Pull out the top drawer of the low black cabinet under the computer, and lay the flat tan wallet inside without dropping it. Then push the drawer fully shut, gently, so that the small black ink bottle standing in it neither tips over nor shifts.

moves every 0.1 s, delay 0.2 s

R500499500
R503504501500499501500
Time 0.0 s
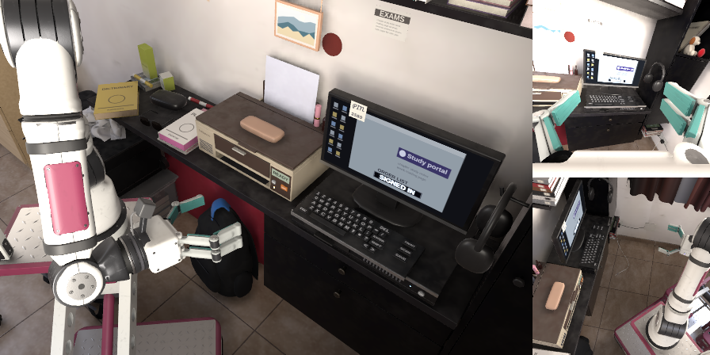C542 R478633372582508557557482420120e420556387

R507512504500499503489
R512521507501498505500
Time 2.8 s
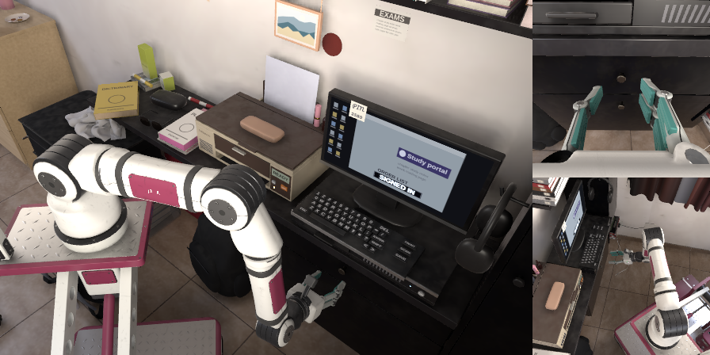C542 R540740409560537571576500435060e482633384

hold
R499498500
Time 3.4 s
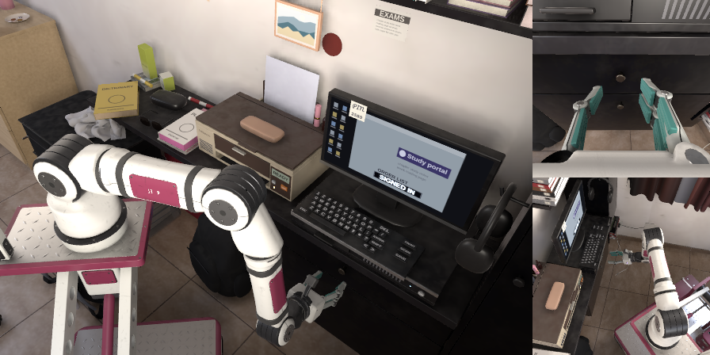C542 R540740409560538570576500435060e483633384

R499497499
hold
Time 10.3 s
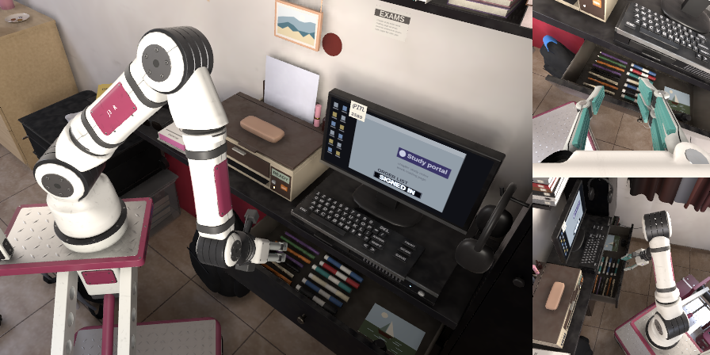C542 R499699409538575554591479465055e458573409

R497468544488489501500
R498471543488489501504
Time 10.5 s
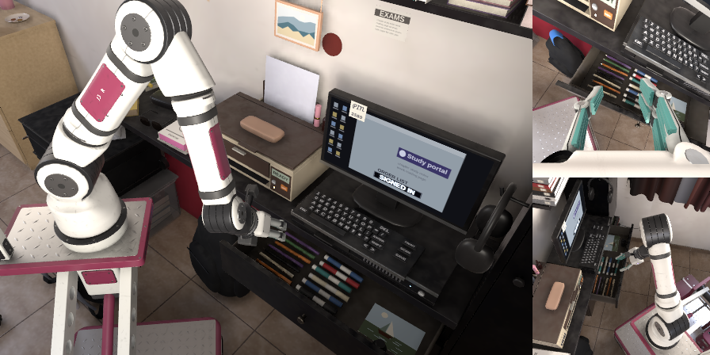C542 R499691418534580550594477473059e449565418

R498473545488489500500
R498474547487488500505
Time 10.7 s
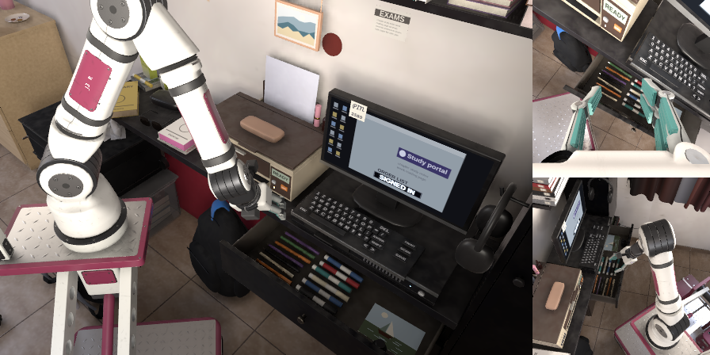C542 R498684428529585544596476484064e438559425

R497476547488488500500
R497478548488488499504
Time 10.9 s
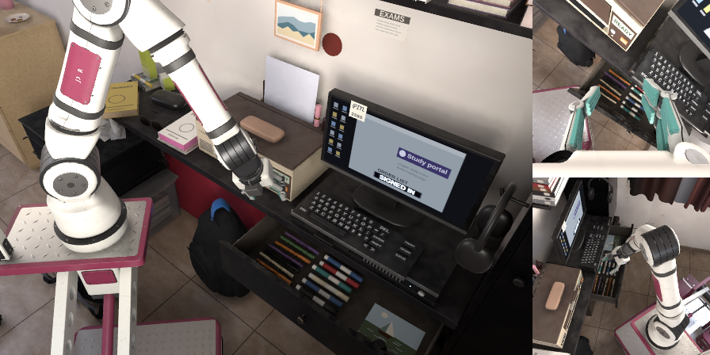C542 R498678438526589538597475494068e430555430

R496481548487488499500
R495484549487488499505
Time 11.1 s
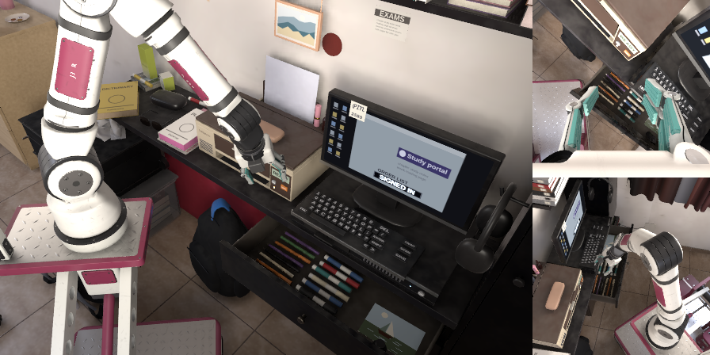C542 R498673448522592532597475506073e424553434

R494486551487488499500
R493489549487488498504
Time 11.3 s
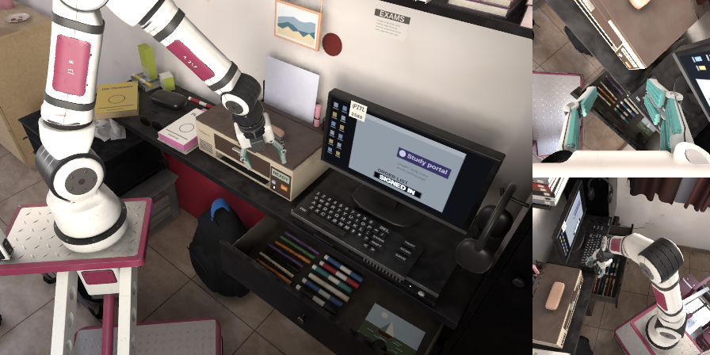C542 R498669459521595525595475517078e419552438

R492492550487487498500
R491495549488487498503
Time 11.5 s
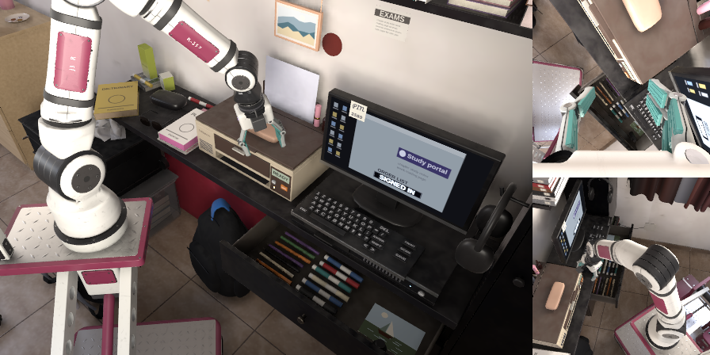C542 R497666471519597517593476529083e417553444

R490498550488487497500
R488500550487487497500
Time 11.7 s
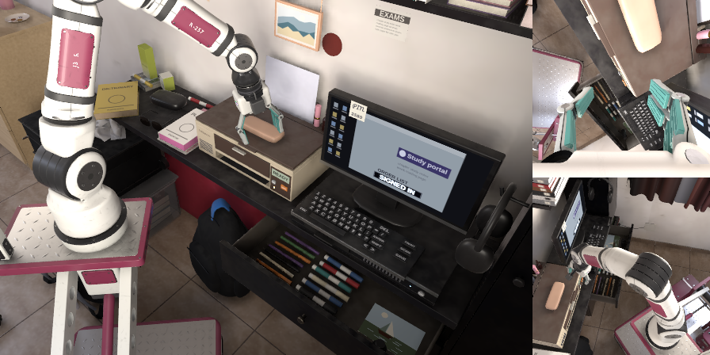C542 R495664482520598509589478540087e415555451

R486503550487487497500
R485506549488487496500
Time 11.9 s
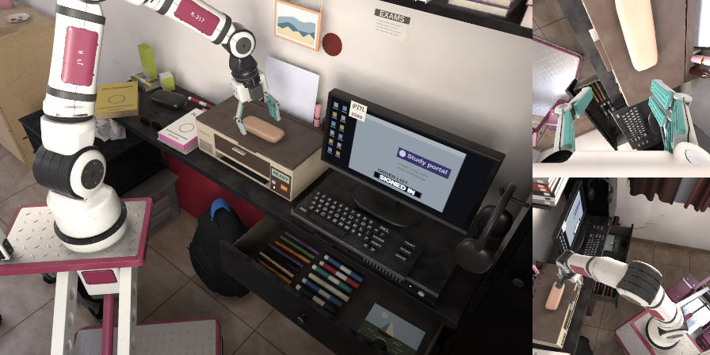C542 R493664493521598502584481551090e413557459

R486508545489488496500
R486508541489489497500
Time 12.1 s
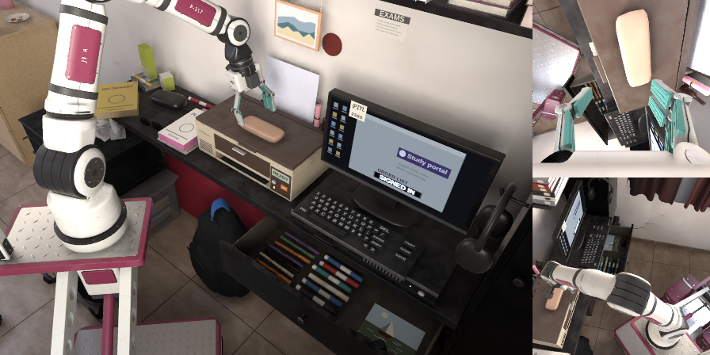C542 R490665505523597494578485561090e411561468

R488506531491491497500
R491504522495494498500
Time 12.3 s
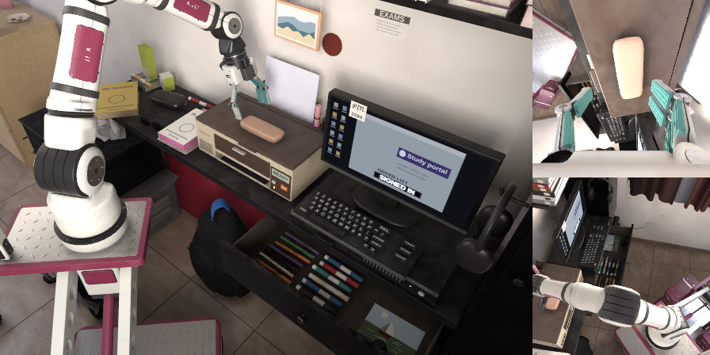C542 R487667515527596487572489569090e409566476

R496501511498497499500
hold
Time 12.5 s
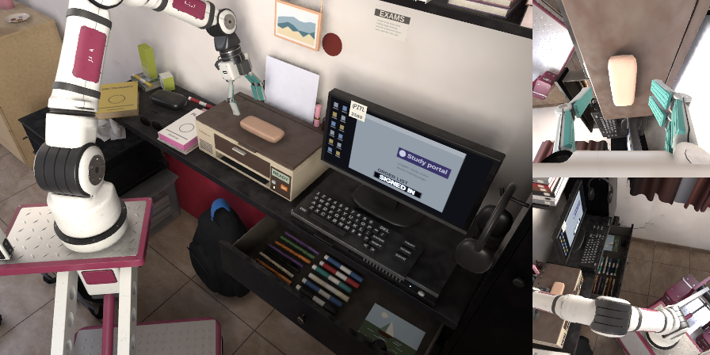C542 R484669523530594482566493574090e407571483

hold
hold
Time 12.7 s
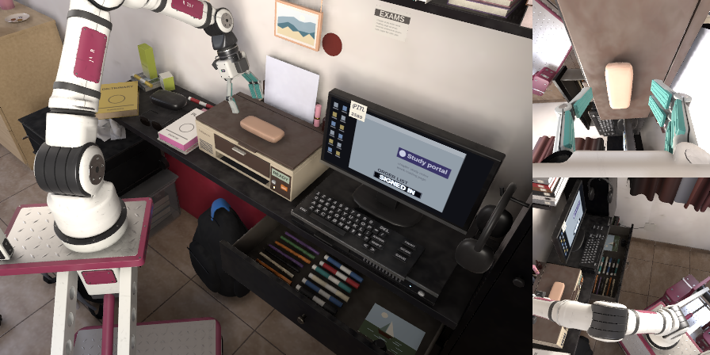C542 R483670526531593481564494576090e406572485

R500499499
hold
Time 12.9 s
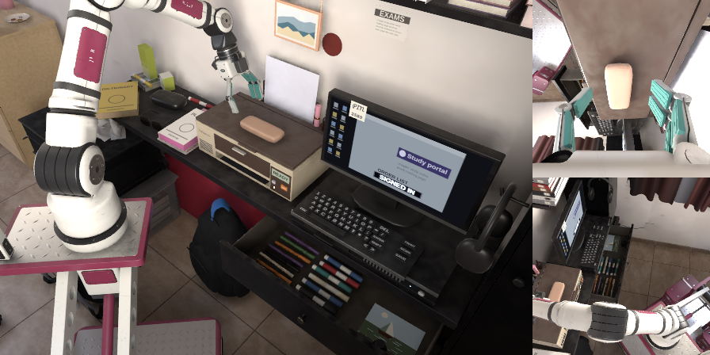C542 R483670526531593481564494576090e406572485

R501499498
hold
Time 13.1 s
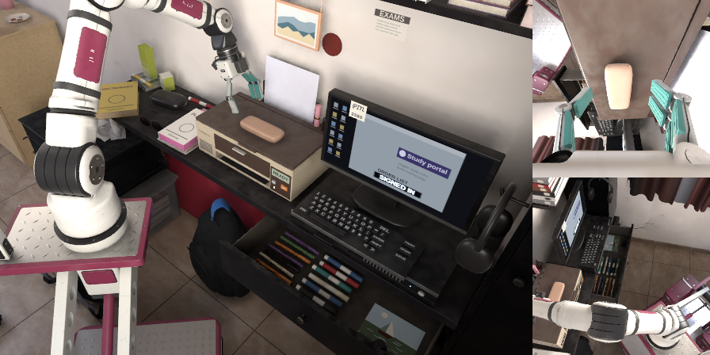C542 R483670526531593481564494576090e406572485

hold
hold
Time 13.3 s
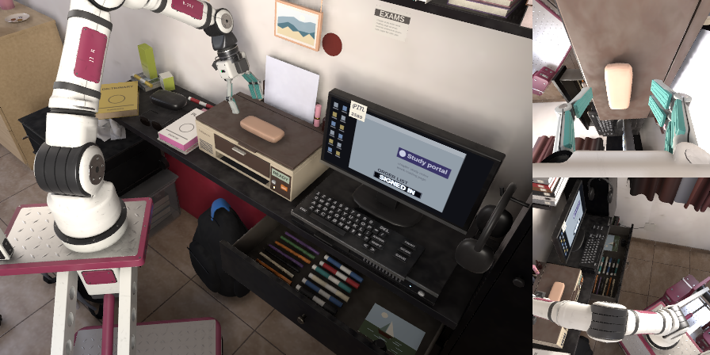C542 R484670526531593481564494576090e406572485

R503505495500499500500
R507512491500499500496
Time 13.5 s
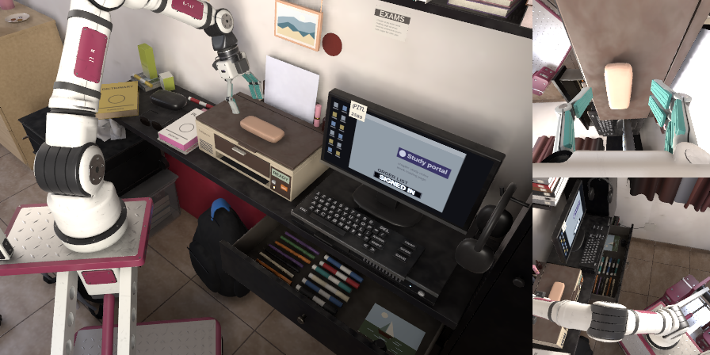C542 R484670526531593481564494576090e406572485

R509518488500499500500
R510520488501498500497
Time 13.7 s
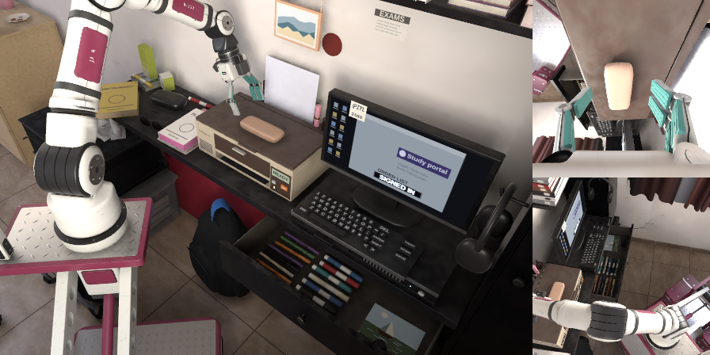C542 R485672524531593481564494577090e407573485

R509519491
R506515494500500500496
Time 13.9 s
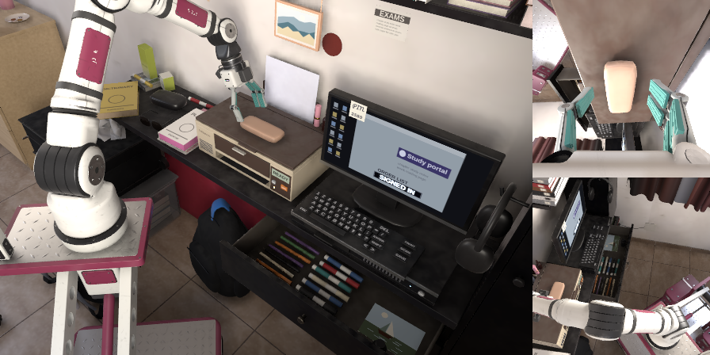C542 R487677522531593482563494577084e408574486

R504511496
R503508497
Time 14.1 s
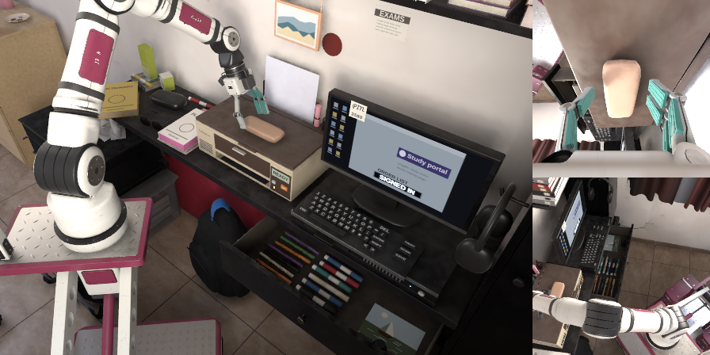C542 R489681520531593482562494578081e410575487

R502504498
hold
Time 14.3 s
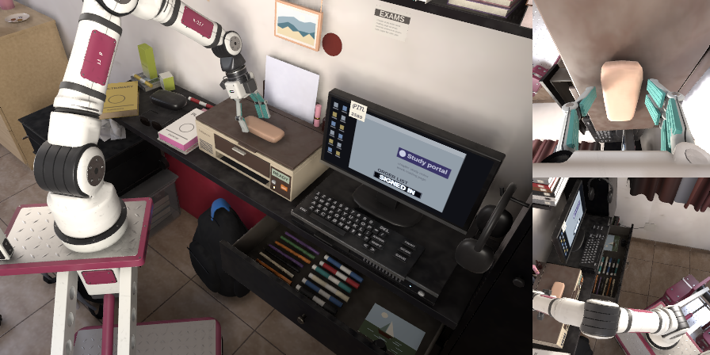C542 R490684520531593482563494578080e411576488

hold
R499498499500500500460
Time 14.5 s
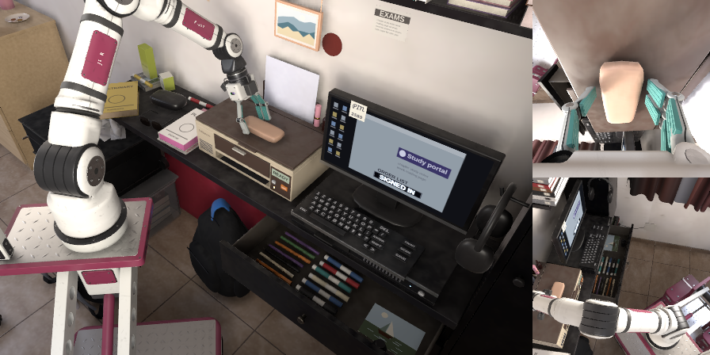C542 R490685520531593482563494578080e412577488

R499498499500500500460
R500498499500500500460
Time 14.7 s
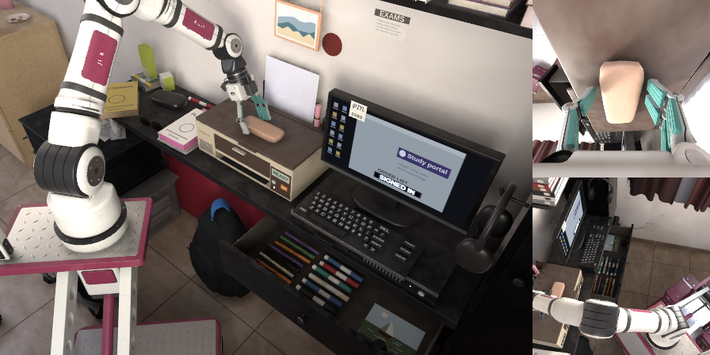C542 R490685520531593482563494578080e412577488

R500498499500500500460
R500498499501500500490
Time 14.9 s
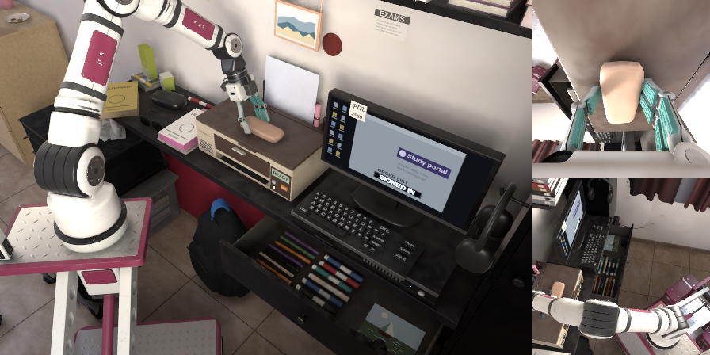C542 R490685519531593482563494578058e412577488

R499498499501500500490
R499497499500500500490
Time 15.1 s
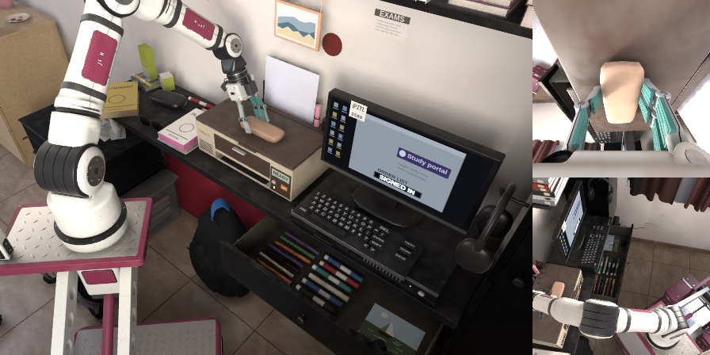C542 R490685519531593482563494578058e412577488

R499493499
R500487499
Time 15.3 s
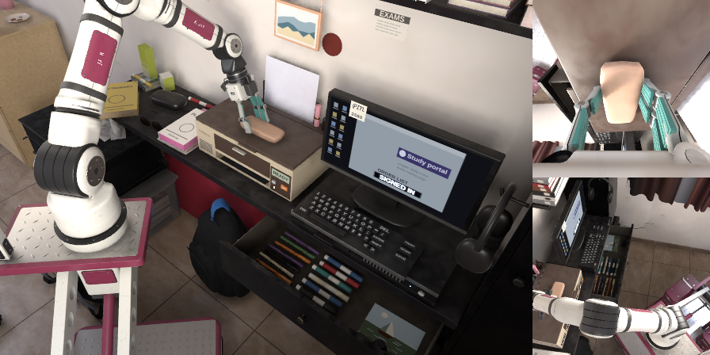C542 R490684519531593482563494578058e412577488

R500480499
R500477499
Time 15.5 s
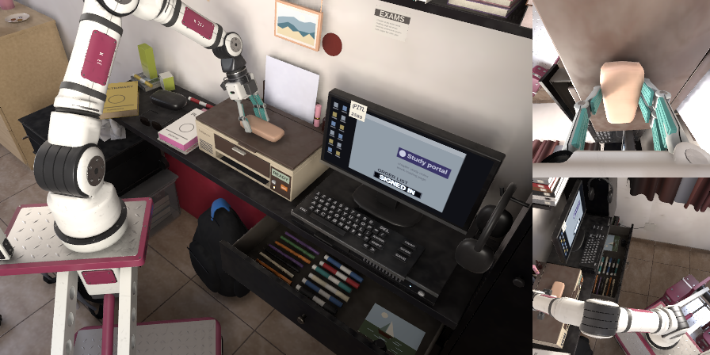C542 R490683519531593482563494578058e412577488

R500479499
R500483499
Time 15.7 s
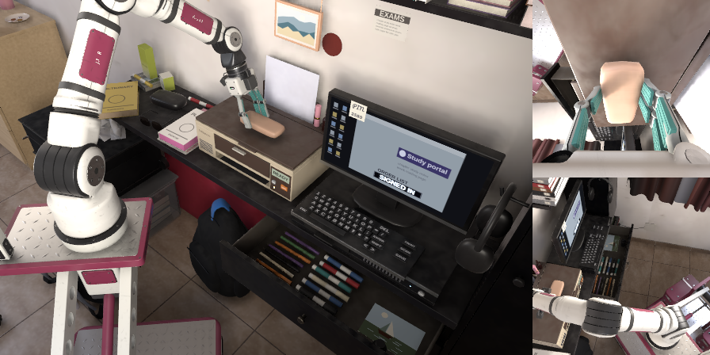C542 R490679519531593482563494578058e411575486

R500490499
hold
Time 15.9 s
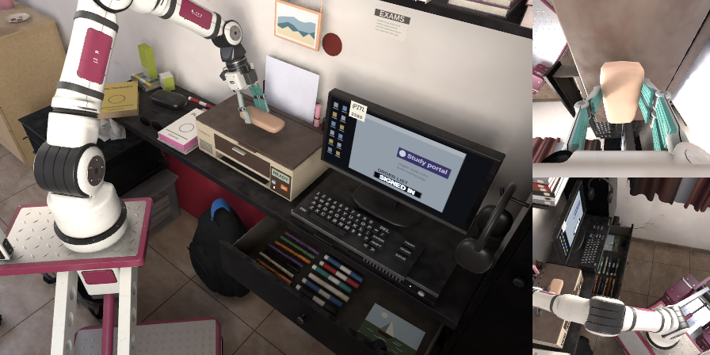C542 R490675519531593482563494578058e410573484

hold
hold
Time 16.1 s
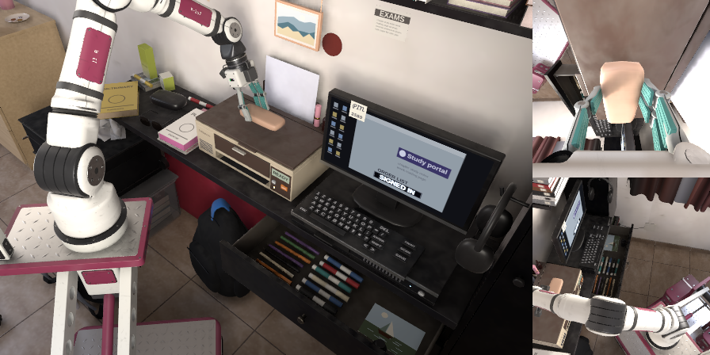C542 R490673520531593482563494578058e410572484

R501497490
R503496479501499500500
R505494467
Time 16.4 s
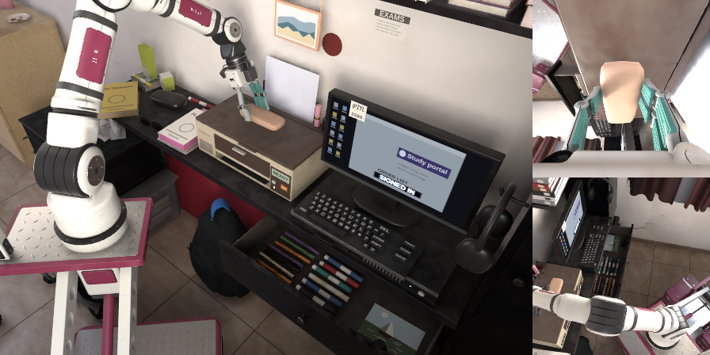C542 R490673520531593482563494578058e410572484

R506493458501499500500
R508494453501499500500
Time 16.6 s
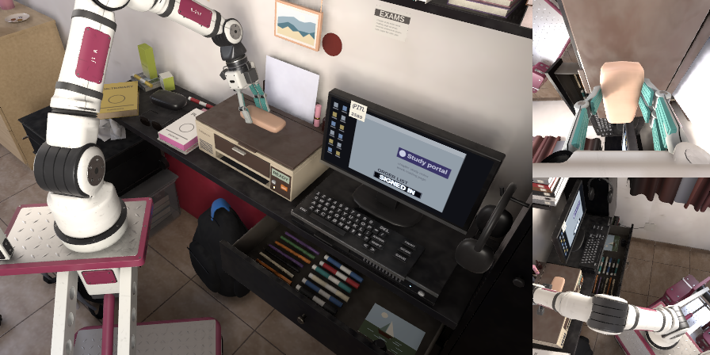C542 R491673515531593483562493578058e410570481

R510495449501499500500
R511496449501499500500
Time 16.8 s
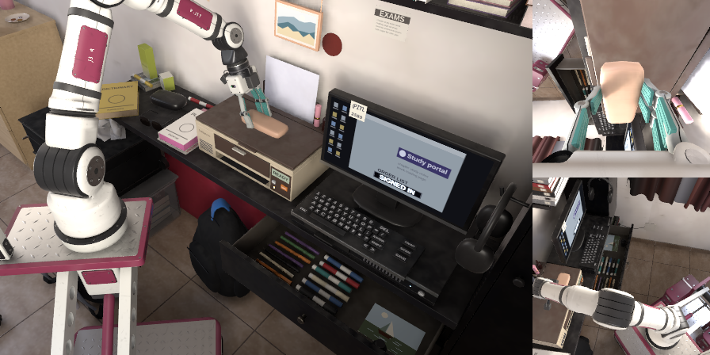C542 R492672506532593484562493578058e410566476

R512497449501499500500
R514499450501498501500
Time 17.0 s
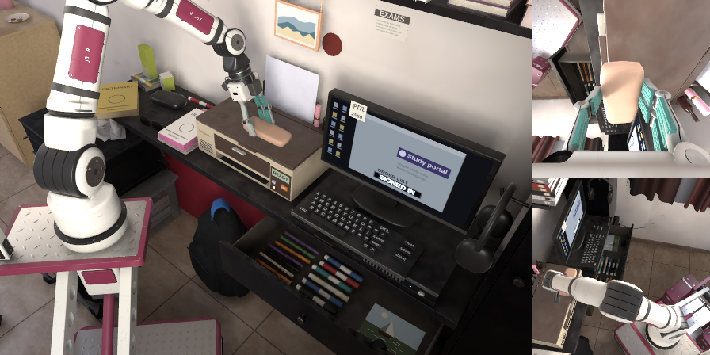C542 R494671495532594485561492579058e411563470

R516501449
R517502450501499500500
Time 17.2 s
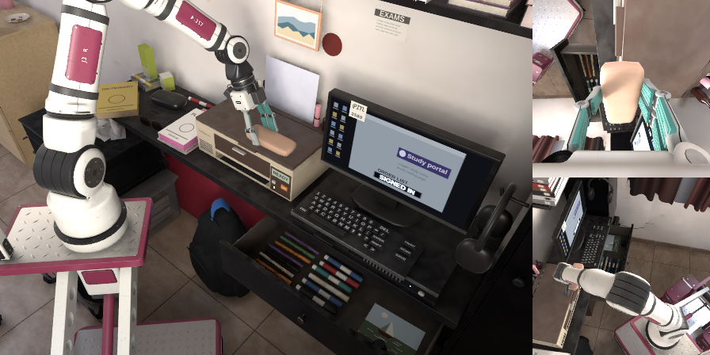C542 R497671484532594487560491579058e413560464

R517504452501499499500
R519506452501499499500
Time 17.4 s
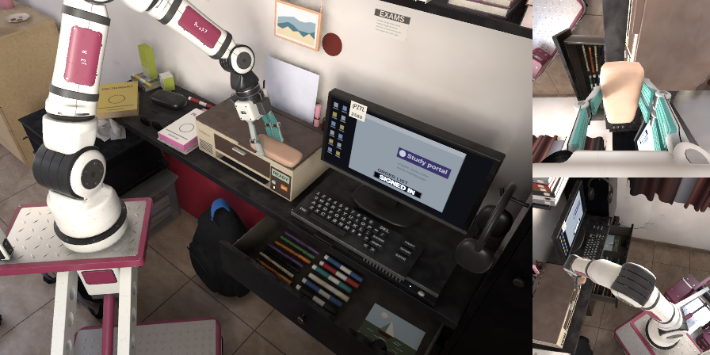C542 R500671473531594488559491580058e416558459

R520509452500498500500
R520510454500498500500
